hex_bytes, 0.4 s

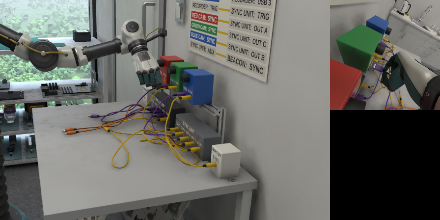R -15 346 1251, 26 97 1, 28 -6 -96, 0, tips 17 38 107, 19 54 108, 7 45 62, -10 43 56, -22 42 51. Base. Camera 494, 1 31 95, 100 -3 0

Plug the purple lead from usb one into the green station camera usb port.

8537F68007E37F17DAFFF800800800800800800800800800800800800800800800800800800
